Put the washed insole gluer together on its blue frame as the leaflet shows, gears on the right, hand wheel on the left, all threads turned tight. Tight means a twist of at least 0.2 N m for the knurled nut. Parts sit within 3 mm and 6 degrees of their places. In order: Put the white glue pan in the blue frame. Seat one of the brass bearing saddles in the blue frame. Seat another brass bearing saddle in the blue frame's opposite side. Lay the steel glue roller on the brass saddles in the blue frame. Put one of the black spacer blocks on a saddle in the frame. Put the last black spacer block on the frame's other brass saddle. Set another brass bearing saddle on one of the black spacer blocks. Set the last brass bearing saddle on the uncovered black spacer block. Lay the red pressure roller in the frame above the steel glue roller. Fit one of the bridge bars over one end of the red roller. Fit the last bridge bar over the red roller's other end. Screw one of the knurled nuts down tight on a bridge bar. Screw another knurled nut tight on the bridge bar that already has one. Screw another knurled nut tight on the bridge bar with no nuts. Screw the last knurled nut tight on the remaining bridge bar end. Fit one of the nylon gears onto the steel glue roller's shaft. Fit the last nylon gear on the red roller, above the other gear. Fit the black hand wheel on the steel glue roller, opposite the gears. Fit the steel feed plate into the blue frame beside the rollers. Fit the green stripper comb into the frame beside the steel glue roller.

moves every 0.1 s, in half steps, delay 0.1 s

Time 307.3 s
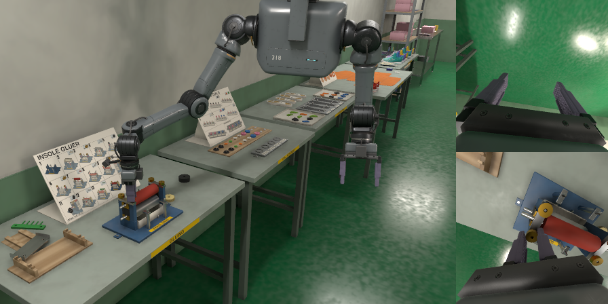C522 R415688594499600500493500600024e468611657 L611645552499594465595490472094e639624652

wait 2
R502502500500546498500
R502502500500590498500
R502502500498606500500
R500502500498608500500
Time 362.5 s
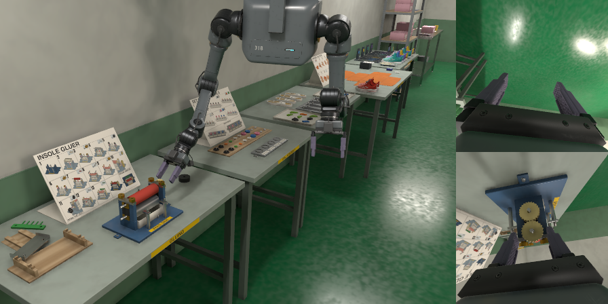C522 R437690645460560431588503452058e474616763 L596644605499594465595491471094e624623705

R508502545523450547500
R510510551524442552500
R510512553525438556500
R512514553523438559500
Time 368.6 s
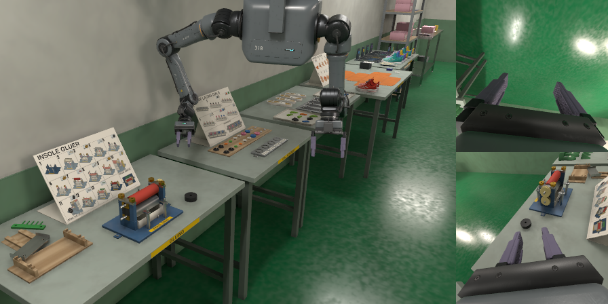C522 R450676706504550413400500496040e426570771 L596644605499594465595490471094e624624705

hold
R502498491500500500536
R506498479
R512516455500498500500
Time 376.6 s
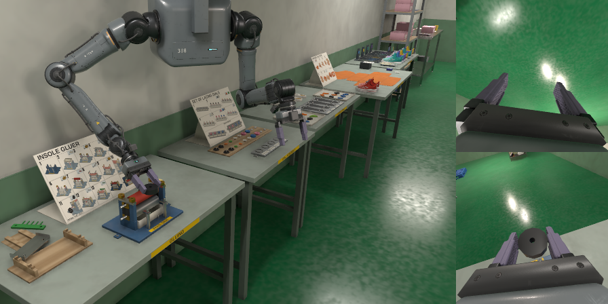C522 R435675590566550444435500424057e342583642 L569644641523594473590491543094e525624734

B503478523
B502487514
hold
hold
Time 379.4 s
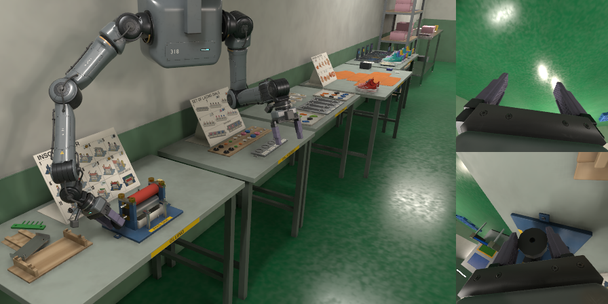C522 R403710583563575521425550544057e358593612 L566644643524594474587490548094e514624732

R498500500500500500500
hold
hold
hold
R502500502
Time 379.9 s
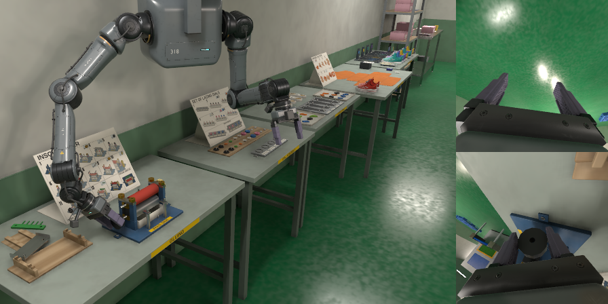C522 R403710583563575521425550544057e358593612 L566644643524594474587490548094e514624732

R503500504
R503500507
R506500509
R506500509
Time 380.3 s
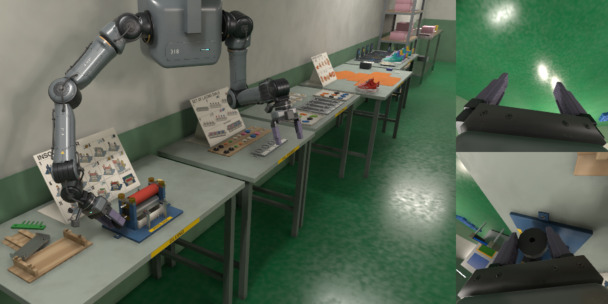C522 R404710585563575521425550544057e357593613 L566644643524594474587491548094e514624732

R506498509
R506498509
R505500507
R503500504
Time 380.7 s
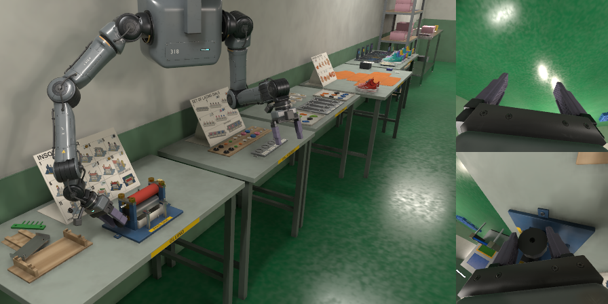C522 R405710587563575521425550544057e355593614 L566644643524594474587491548094e514624732

hold
hold
R506500509
R511500516
R509500517
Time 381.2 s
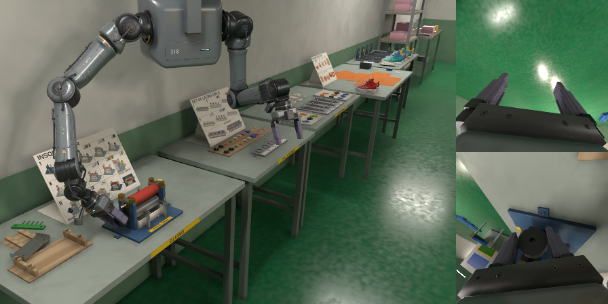C522 R406710588563575521425550544057e354592615 L566644642524594474587491548094e514624732

R506500511
R503500506494504503500
R500500500489508506500
R498500500489508506500
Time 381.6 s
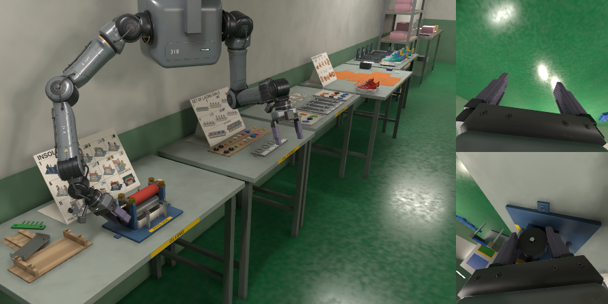C522 R407710590562577517425550544057e350591618 L566644642524594474587491548094e514624732

R500500498491506506500
R497498496494504503500
R497498493
R494500491
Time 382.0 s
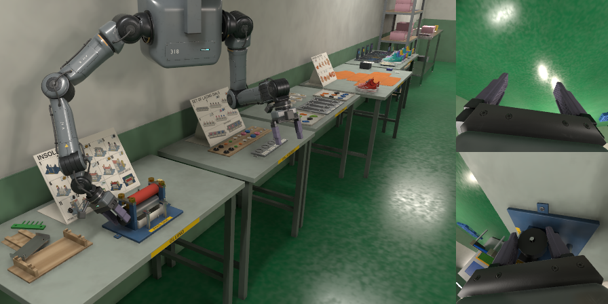C522 R406710590560579511426550544057e348590620 L566644643524594475587490548094e514624732

hold
R497500496504496497500
R500500498509494494500
R503500504513492493500
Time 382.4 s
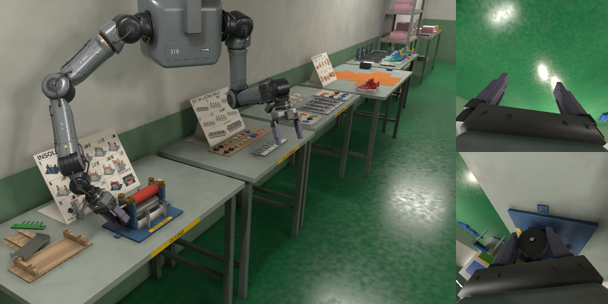C522 R406710589561578514426551544057e350591618 L566644643524594474587490548094e514624732

R506500509511492496500
R508500511506496497500
R506500511
R507500513502500500500
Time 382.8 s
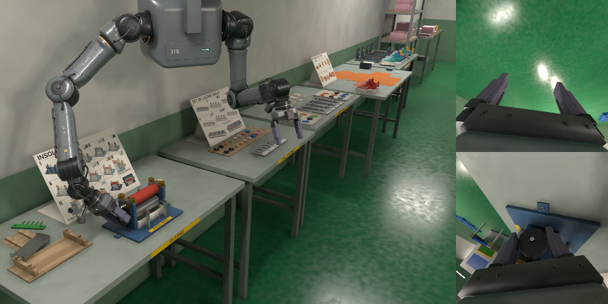C522 R407710590563575520425550544057e353592617 L566644642524594474587490548094e514624732

R507500513
hold
hold
R503500506
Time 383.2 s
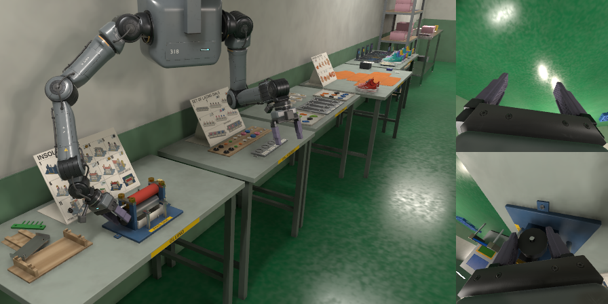C522 R407710590562576520425550544057e352592617 L566644642524594474587491548094e514624732

R500500502
hold
hold
R500500502500500500510
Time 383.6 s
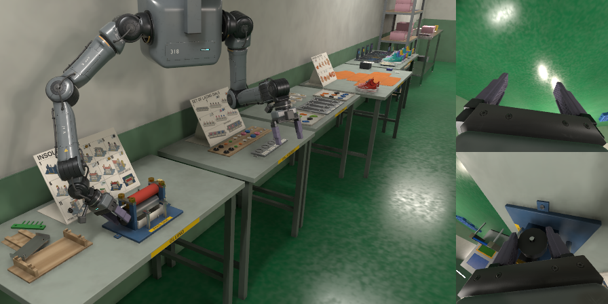C522 R407710590563575521425550544057e353592616 L566644642524594474587491548094e514624732

hold
hold
hold
hold
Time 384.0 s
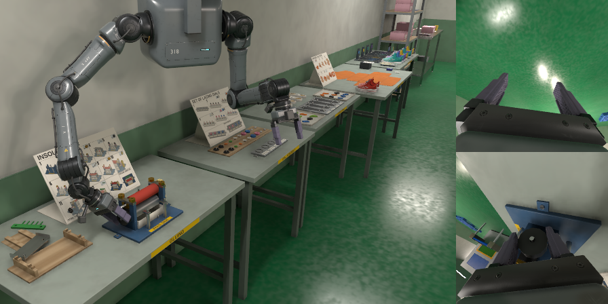C522 R407710591563575521425550544067e353592617 L566644642524594474587490548094e514624732

hold
R497496496
R484482493
R471466489500500500460
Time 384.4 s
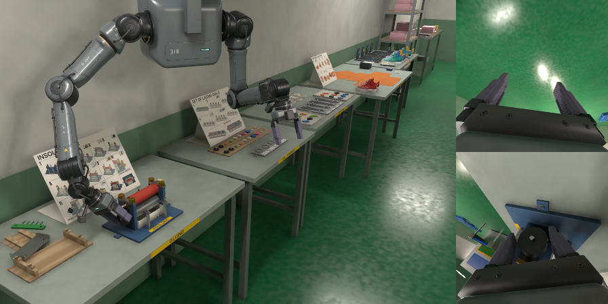C522 R406708590563575521425550544067e352591616 L566644643524594474587490548094e514624732

R472458491500500500460
R481458495502500500460
R479462494505508507500
R464468491511518516471
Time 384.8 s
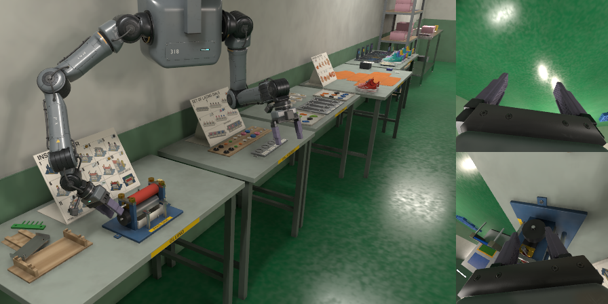C522 R400699588561576521425547547038e345583617 L566644642524594474587491548094e514624732

R440484483515532526500
R423500478521544535500
R412510478521550539500
R410516476518554539500
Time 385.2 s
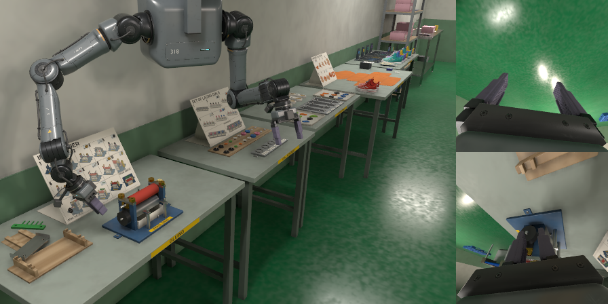C522 R384698584547587515436521574024e340576617 L566644642524594474587491548094e514624732

R408520477516558540500
R408522475511558539500
R408522475507560537500
R406522477505562536500
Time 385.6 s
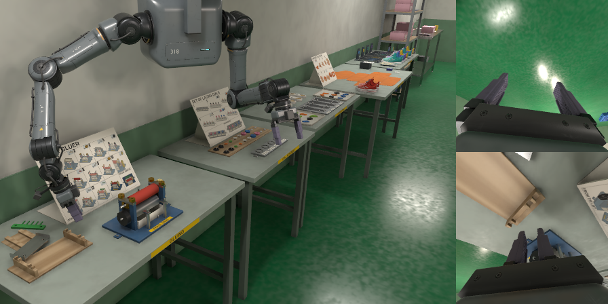C522 R363703578524597508473499596024e339576619 L566644642524594474587491548094e514624732

R408522475500562535500
R412520476498558533500
R434516482496544523500
R455510490497530515500
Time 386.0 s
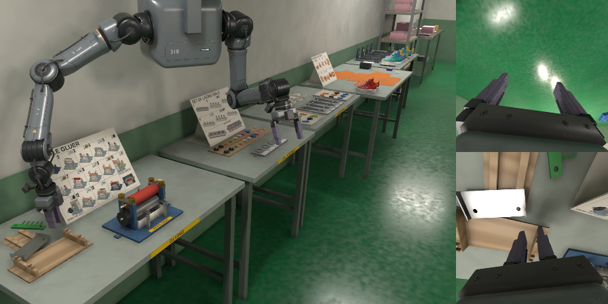C522 R345707574504600501516498599024e340579620 L566644642524594474587491548094e514624732

R477504494498516509500
R491502498499506504500
hold
hold
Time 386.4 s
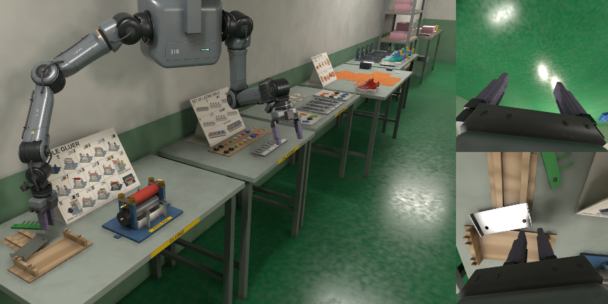C522 R342708573500600500523500597024e340580620 L566644643524594474587490548094e514624732

hold
R502516500
R500534500500498500500
R502540502
R500538500
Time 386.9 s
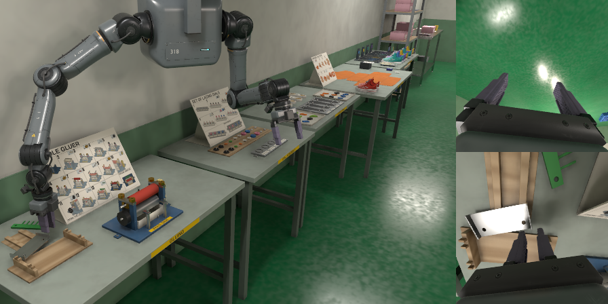C522 R342713573500600500523500597024e345586620 L566644643524594474587490548094e514624732

R500532498
R502524498
R500514500
hold
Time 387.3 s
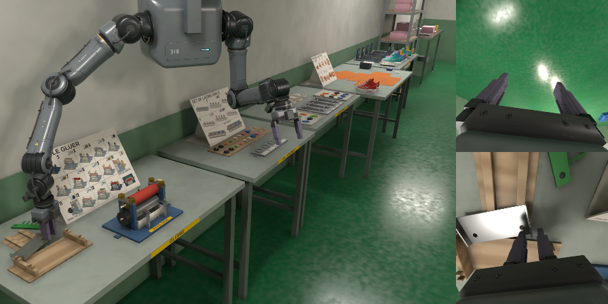C522 R342719573500600500522500597024e350591619 L566644643524594474587490548094e514624732

hold
R500500500500500500476
hold
hold
hold
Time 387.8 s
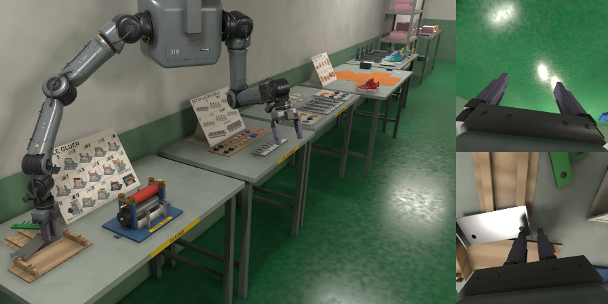C522 R342719573500600500522500597023e350591619 L566644643524594474587490548094e514624732

hold
hold
hold
hold
R500478500
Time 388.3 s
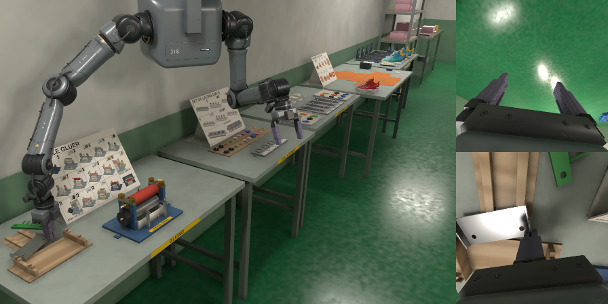C522 R342719573500600500522500597002e350591619 L566644642524594474587490548094e514624732

R498454500
R493428497
R498414498
R502424500
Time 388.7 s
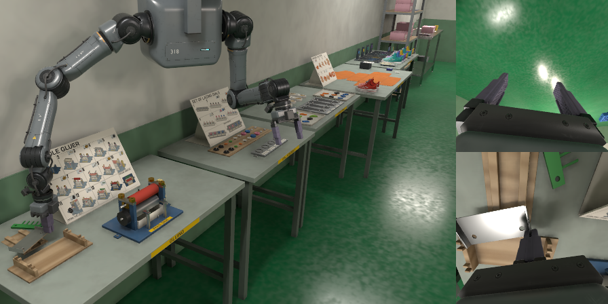C522 R342707573500600500523500597002e339577621 L566644643524594474587491548094e514624732

R502450500
R502476500
R500492500
hold
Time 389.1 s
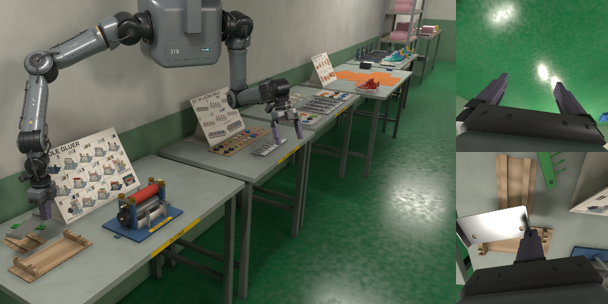C522 R342698573500600500522500597002e335570620 L566644643524594474587491548094e514624732

hold
B501501501
B506507507
B514516518
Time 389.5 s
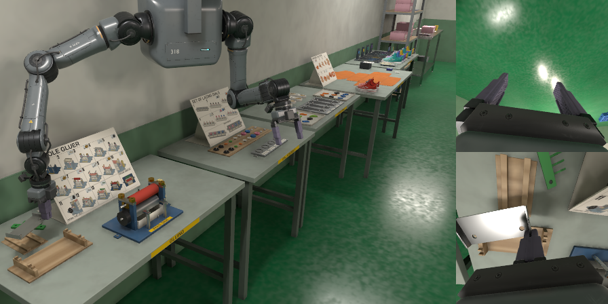C522 R343698572500600500522500598002e338570619 L567644643524594475587491549094e515624732

B524527531
B531536541
B535542547
B536543548
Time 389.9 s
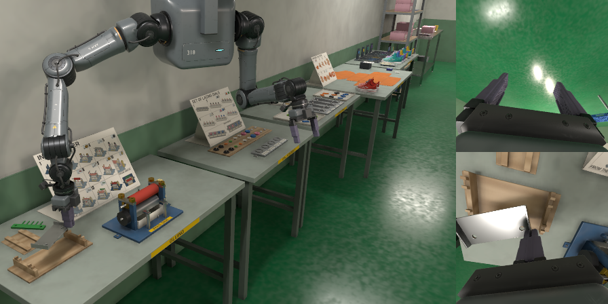C522 R373698559500600500512500599002e357570607 L589644652527593477581490557094e525623735

B534540545
B529533537
B521524527
B511512515
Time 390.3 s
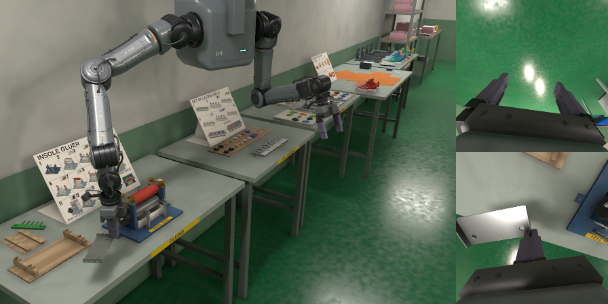C522 R417698546500600500498500600002e398571590 L617643667530593481573490568094e544624742

hold
hold
hold
hold
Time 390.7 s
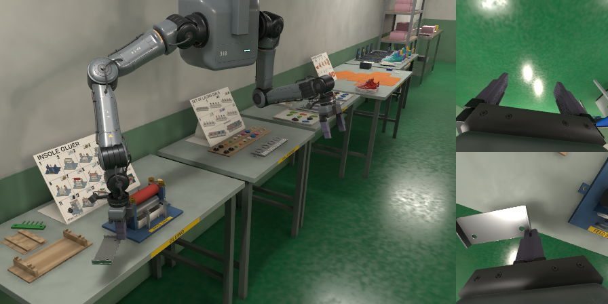C522 R417698545500600500498500600002e400570589 L617644668530594481572491568094e545624742

hold
hold
R506482499
R516468499
